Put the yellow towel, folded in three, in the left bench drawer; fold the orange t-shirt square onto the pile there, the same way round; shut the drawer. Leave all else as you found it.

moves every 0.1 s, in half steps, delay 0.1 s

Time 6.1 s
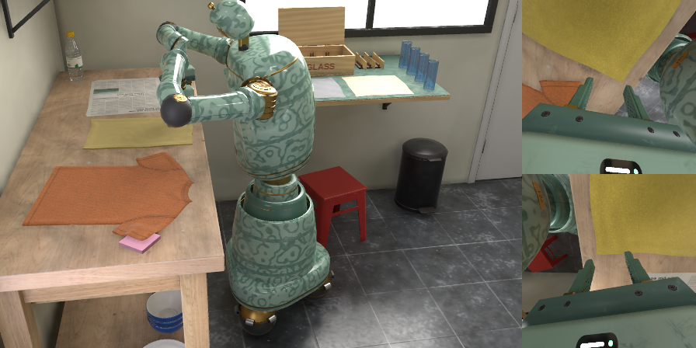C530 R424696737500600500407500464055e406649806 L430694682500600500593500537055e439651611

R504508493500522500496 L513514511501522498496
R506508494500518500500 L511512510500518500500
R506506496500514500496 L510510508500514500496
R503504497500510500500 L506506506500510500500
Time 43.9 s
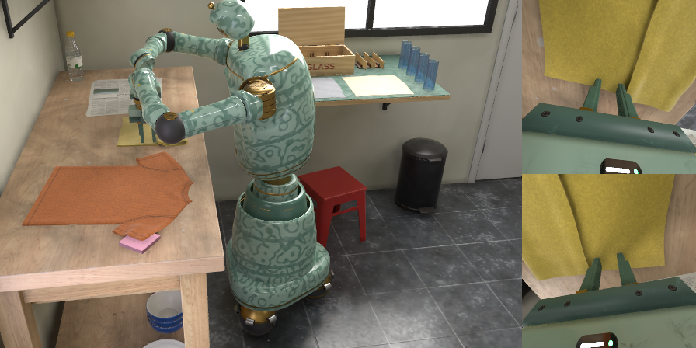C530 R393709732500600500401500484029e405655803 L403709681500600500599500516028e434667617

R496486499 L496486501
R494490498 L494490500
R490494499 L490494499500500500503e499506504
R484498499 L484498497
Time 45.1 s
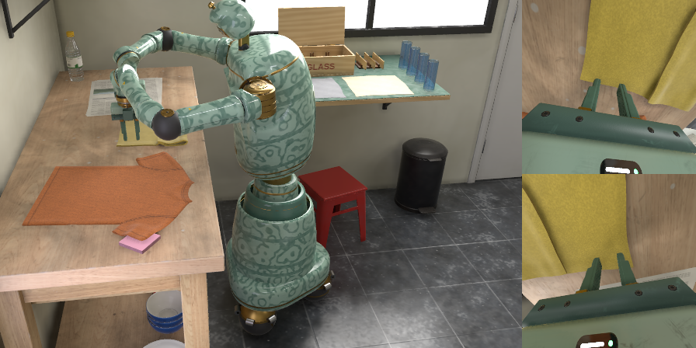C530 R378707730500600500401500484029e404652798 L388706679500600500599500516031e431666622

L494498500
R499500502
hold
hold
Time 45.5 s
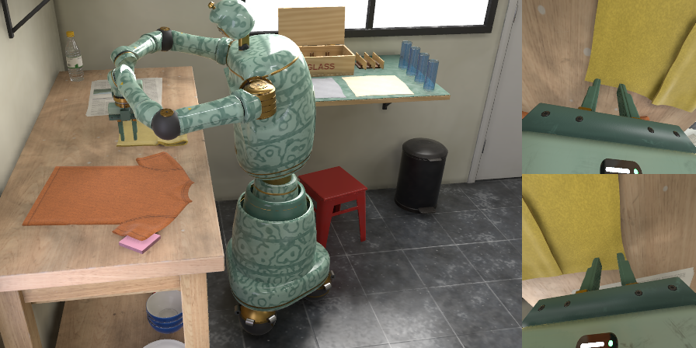C530 R377707730500600500401500484029e403652796 L387706679500600500599500516031e430667623

R499500502 L497500501500500500497
R496500505500500500497 L493502502500500500496
R493502508 L486504504
R490504511 L481504506
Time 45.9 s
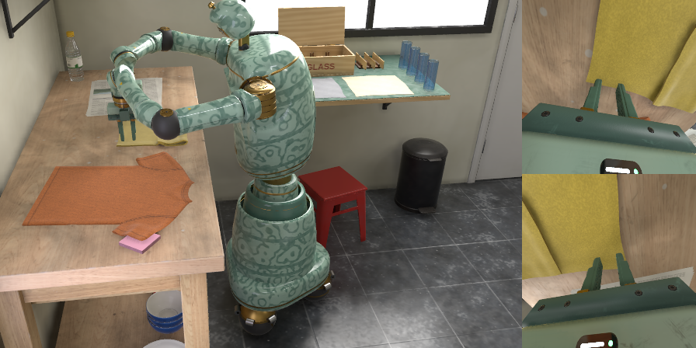C530 R376707731500600500401500484026e404652797 L386706679500600500599500516027e430667624

R487506513 L480504508
R487506513 L483506507500500500497
R492506510 L485506506
R496504507499500502497 L488506504
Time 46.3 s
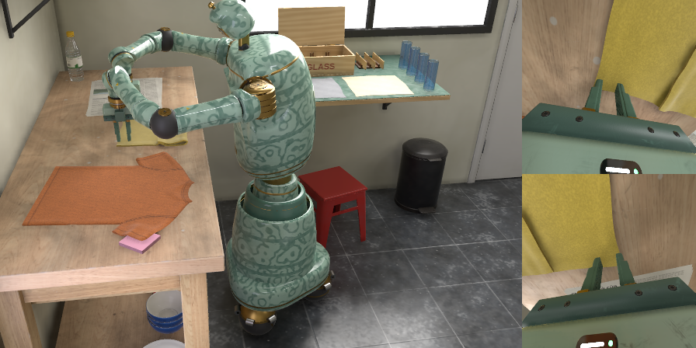C530 R373708733500600500401500484026e404652798 L382708680501600500599499516024e428668627

R497506503 L493506502
R499508502 L500508500
R502510501 L502510501
R502510501 L502510501
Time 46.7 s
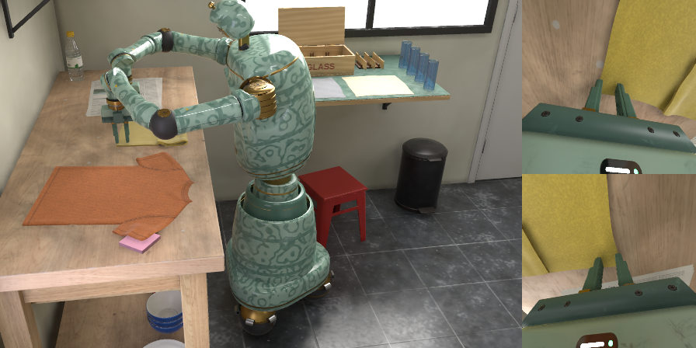C530 R373710734500600500401500484023e404653799 L380710681500600500599500516024e428669628

R502508501 L502508501
R500506500 L501506498
hold
R500502500500500500495 L502504501500502500494
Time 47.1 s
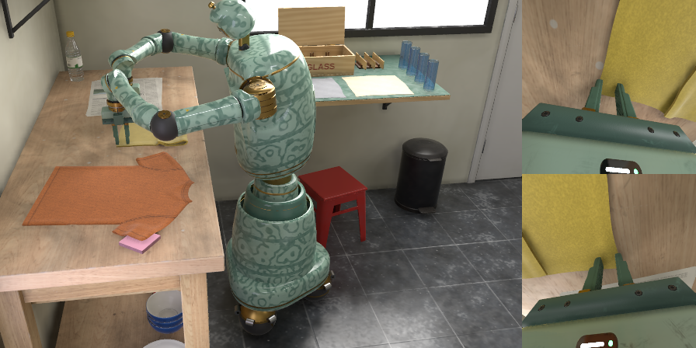C530 R373711734499600500401500484023e404654799 L380711681500600500599500516024e428670628

R502502501
R502502501500500500494 L503504499500500500494
R504502501 L504504499
R506502500501500498496 L506504500500500500495
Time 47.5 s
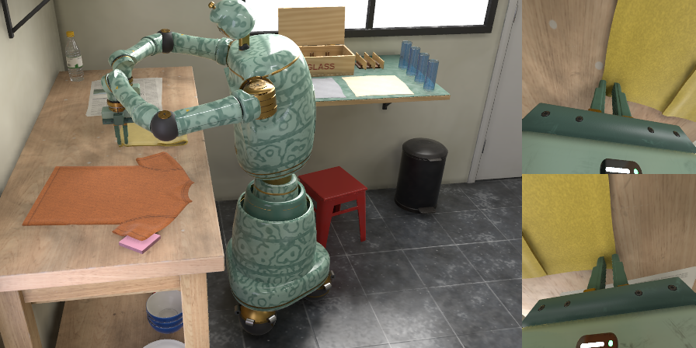C530 R373711734499600500401499484013e404654799 L380711681500600500599500516013e428670628

R506502500 L508504501
R506502500500500500497
L504504499
R504502501500500500508
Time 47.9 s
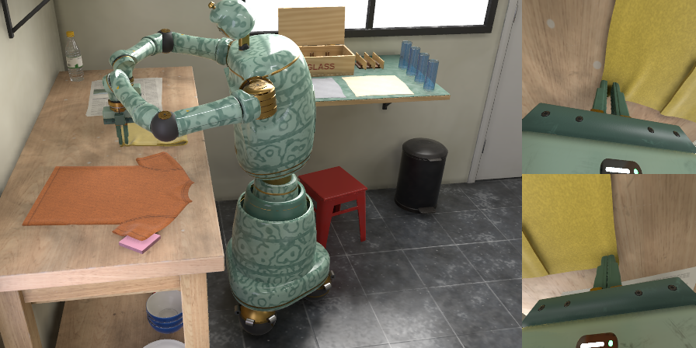C530 R374711734500600500401500484000e404654799 L381711681500600500599500516009e428670628

R502502501
R502502501500500500495
L504504501
R502502501
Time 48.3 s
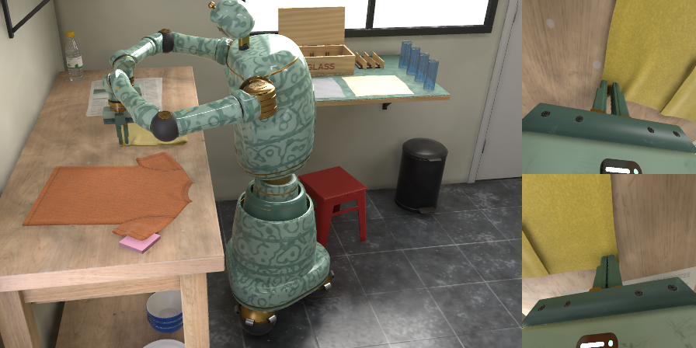C530 R374711734500600500401500484000e404655800 L381711681500600500599500516009e428670627

L504504499
Le499510502
hold
hold
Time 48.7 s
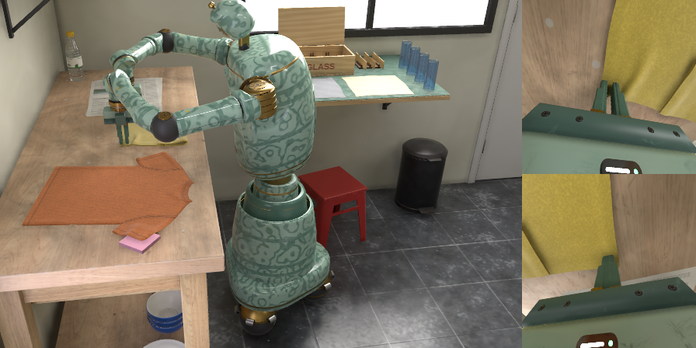C530 R374712734499600500401499484000e404655800 L382711681500600500599500516009e428671627

L502504501
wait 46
R503496499
R503492499
R503488499
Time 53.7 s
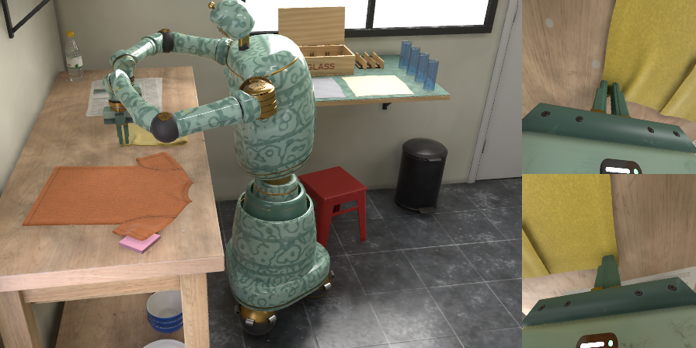C530 R374711734500600500401500484000e404654800 L382711681500600500599500516009e428671628

R503486499500500500511
R504490499
R504496499500500500511
R504500501
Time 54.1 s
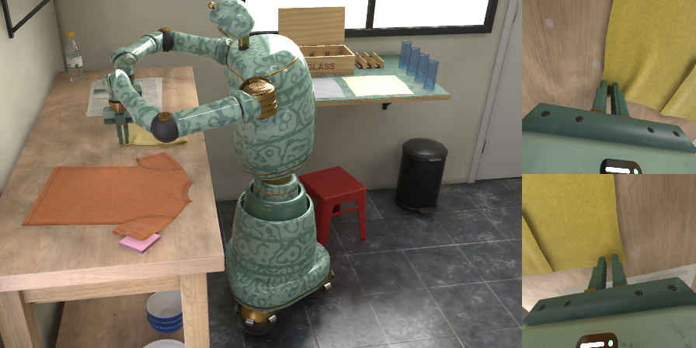C530 R375709734500600500401500484022e404653800 L382711681500600500599500516009e428671628

R504500501500500500511
R504500501
hold
R502502501
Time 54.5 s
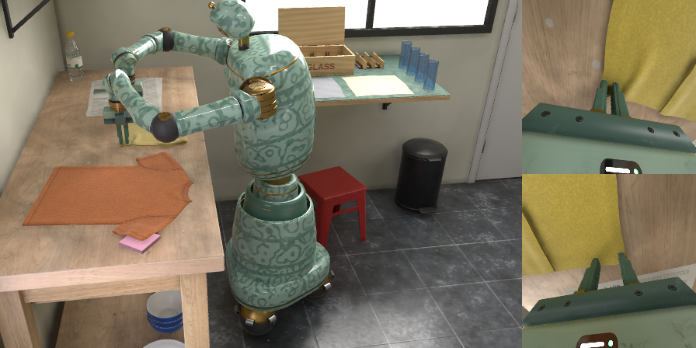C530 R375709734500600500401500484033e404653800 L382711681500600500599500516009e428671628

R502506501
R502510501
R500512500
R500510500
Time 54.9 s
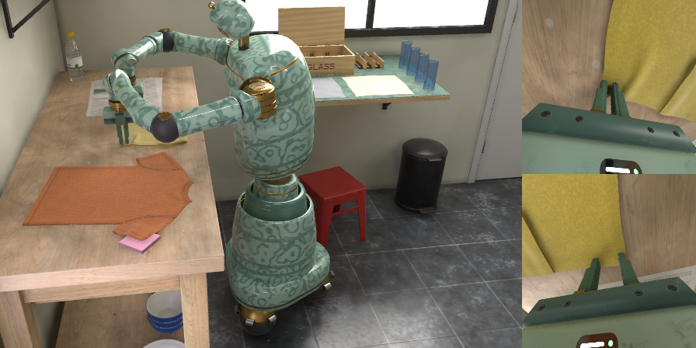C530 R376711734500600500401500484033e404654800 L382711681500600500599500516009e428671628

R500508500
hold
hold
R500504500500500500495
hold
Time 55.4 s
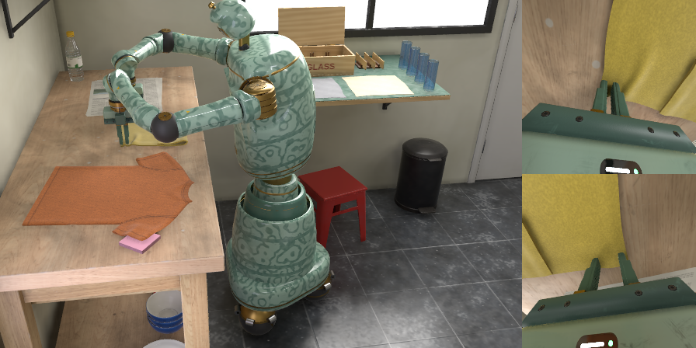C530 R376712734500600500401500484033e404655800 L382711681500600500599500516009e428671628

hold
hold
R502504501501500498495
hold
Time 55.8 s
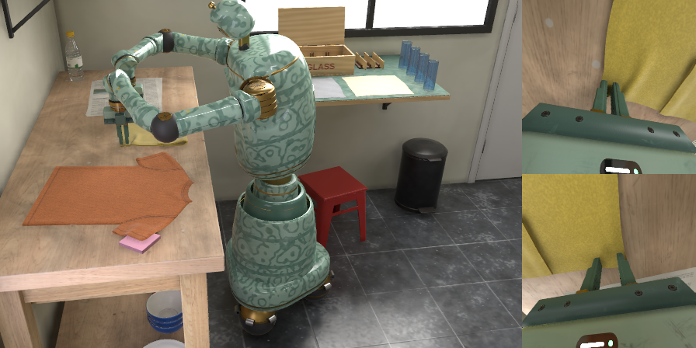C530 R376712734500600500401500484024e404655800 L382711681500600500599500516009e428671628

R502504501500500500500
hold
R503504499500500500496
R504504499
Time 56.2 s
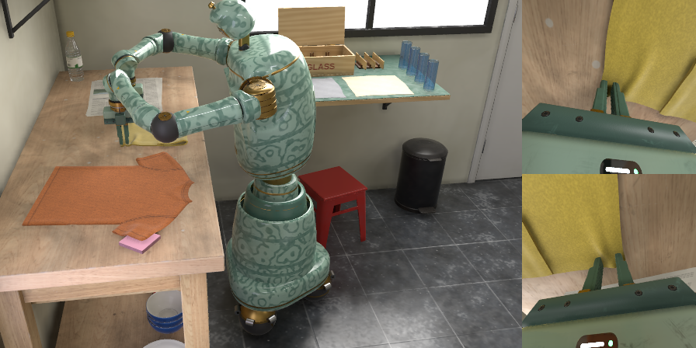C530 R376712734500600500401500484020e404655800 L382711681500600500599500516009e428671628

R504504501500500500497
hold
R502504501501500498497
hold
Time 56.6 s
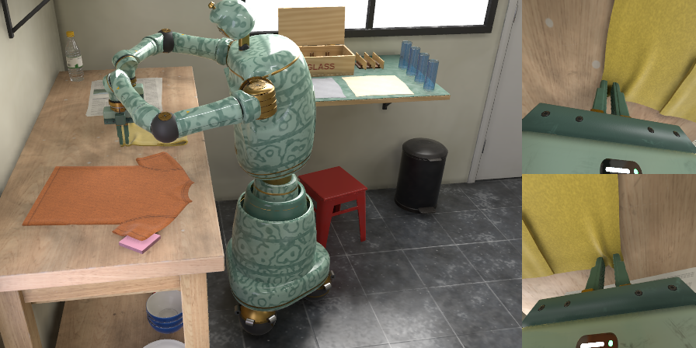C530 R376712734499600500401499484015e404655801 L382711681500600500599500516009e428671628

R504504501500500500496
R504504501500500500500
R504504501500500500497
hold
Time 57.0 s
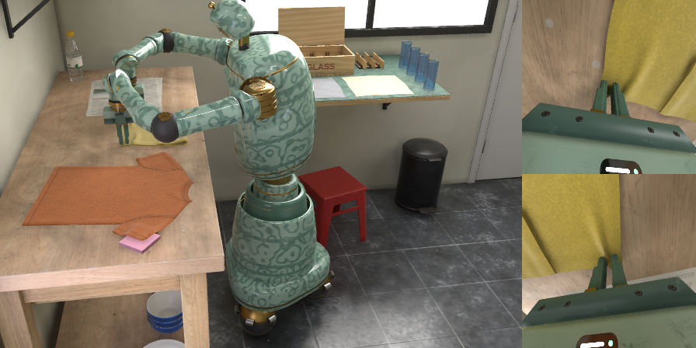C530 R376712734500600500401500484007e404655801 L382711681500600500599500516009e428671628

hold
R504504501
R504504501501500498495
hold
hold
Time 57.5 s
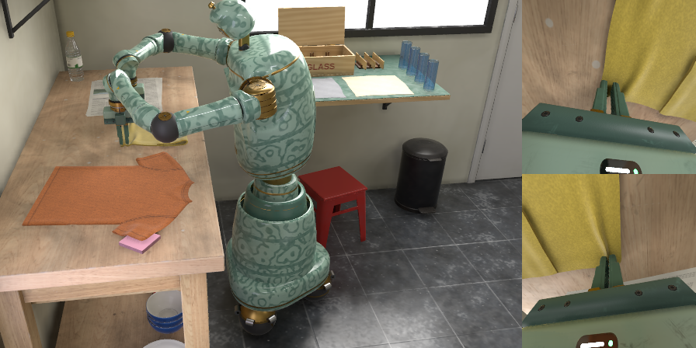C530 R377711734500600500401500484004e404655801 L382711681500600500599500516009e428671628

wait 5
R504502501 L504500501
R504496501 L506496502
R508490503 L508488501
R509482503 L511478499
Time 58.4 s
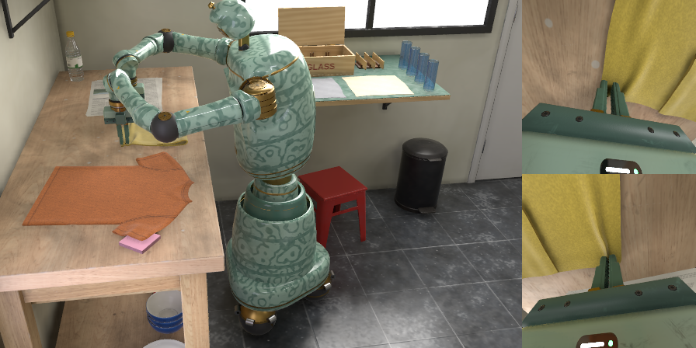C530 R377711734500600500401500484004e404654801 L382710681500600500599500516009e428671627

R512476502 L513472500
R512472502 L514470503
R514474503 L515470501
R514476503 L516472501
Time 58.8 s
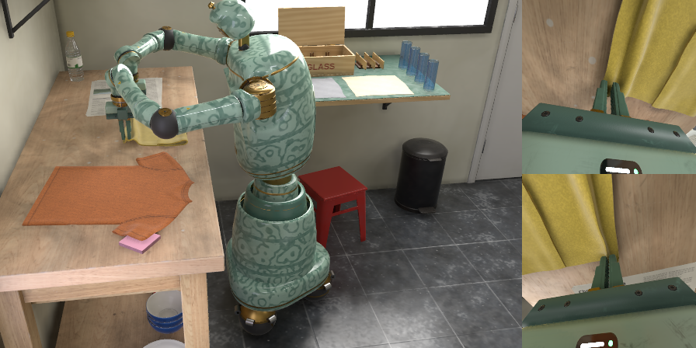C530 R379707734500600500401500484004e405652802 L384705681500600500599500516009e428667626

R516478501e502494505 L519474500
R517478500499500502500e502494505 L521474501499500502500
R519478500e502494505 L523474500
R523476501501500504500 L525474500499500502500
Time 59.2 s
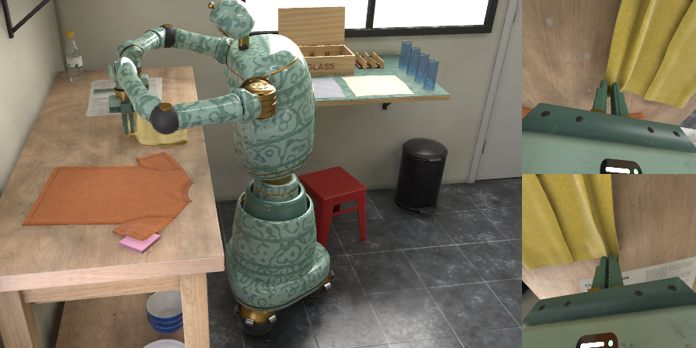C530 R382702735500600499401500484004e405650803 L388700682499600500599501516009e429662624

R525478500 L527474501499500504500
R528478499501500504500 L531474502499500504500
R530480500500500506500 L534476501499500504500
R529484502500500506500 L534480501499500504500
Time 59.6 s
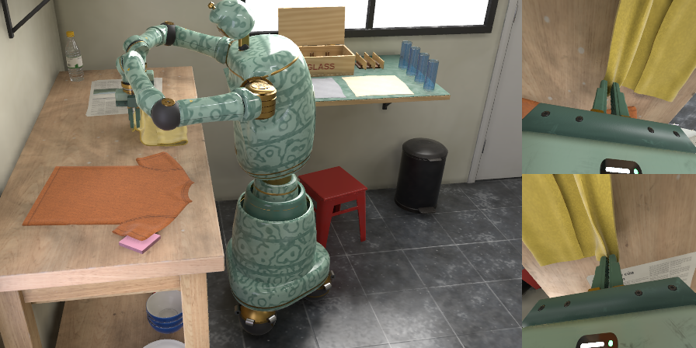C530 R387698735497600499401497484004e406648804 L393695682497600499599504516009e431658622

R527490501498500506500 L534486501500500506500
R527492501498500506500 L532492500500500506500
R528496499500500506500 L532496500498500506500
R530500500500500506500 L535500502499500504500
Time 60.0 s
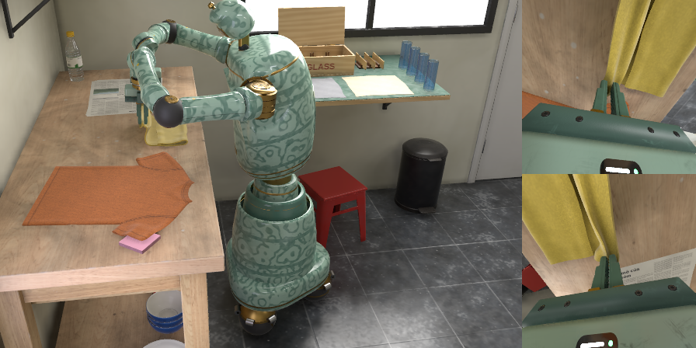C530 R393695735493600498402493484004e407647807 L400692682492600499598508516009e433654618

R532502500499500508500 L536502500498500506500e509500486
R532504500499500508500 L536504500497500508500e506506487
R532506500499500508500 L537506502497500508500e506504489
R532508500499500508500 L537510502500500506500e508500490
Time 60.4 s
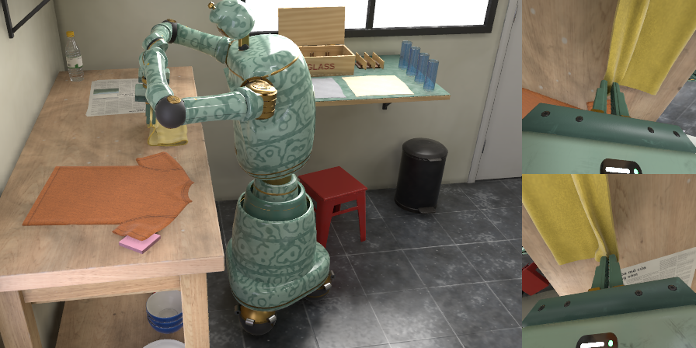C530 R399696735487599498402487484004e408647807 L407692682487599498598513515009e435654616

R532508500499500508500 L537510502499500508500e508498490
R530508500499500508500 L535510502497500508500
R527510501497500508500 L532510500498500506500
R525510500497500508500 L529510502498500506500
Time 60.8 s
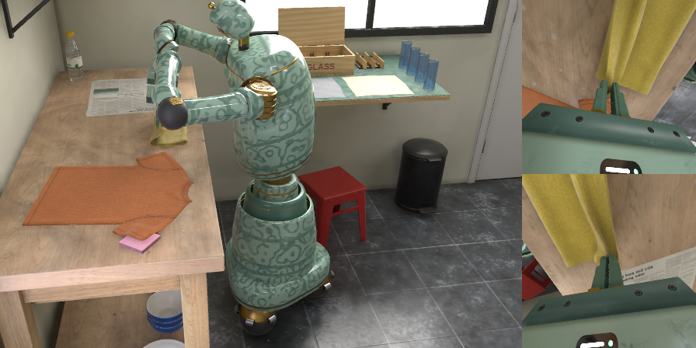C530 R405697734482598497403482484004e407647807 L415695682481598497597519515009e436654614

R525512502499500508500 L527514501500500506500
R523512501500500506500 L525516500500500506500
R521516501500500506500 L525520500498500506500
R521518501499500508500 L525522502498500506500
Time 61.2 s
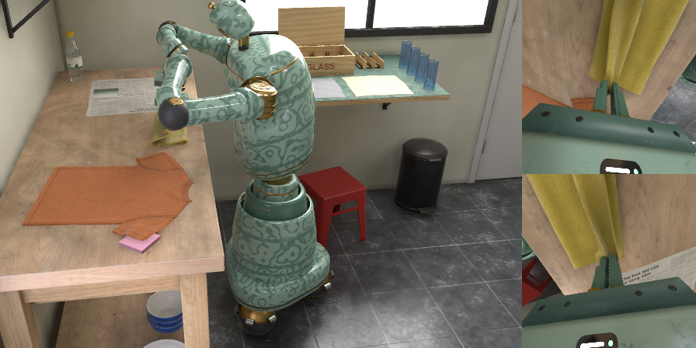C530 R410700735477597496404476485004e407648807 L420698683476597497596524515008e437654613

R520518503499500508500 L525526502498500506500
R518518502498500506500 L523526501500500506500
R516518501498500506500 L518524502498500506500
R515516501 L514520503499500504500
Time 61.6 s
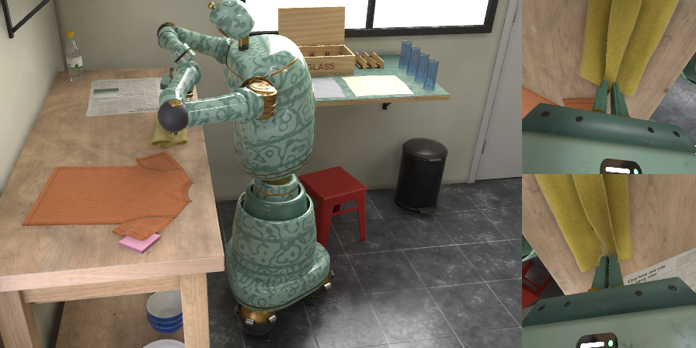C530 R414704735472596495405472485004e406650806 L425703683472596496595528515008e436656613

R510510501501500504500 L510514501499500502500
R506508500 L506508500499500502500
L504504501
hold
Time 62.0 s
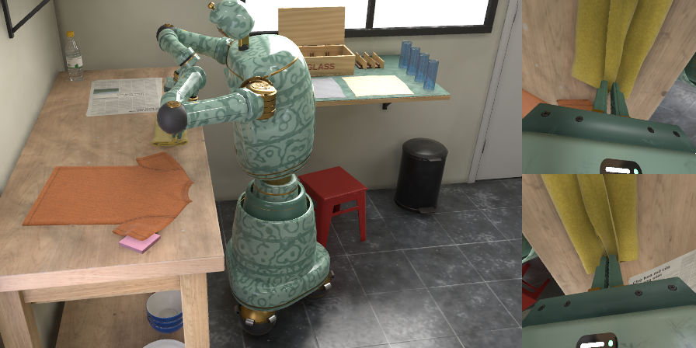C530 R416707735470595495406469485004e406651804 L427706683470595495594531515008e436657614

R500498500499500502500
hold
hold
hold
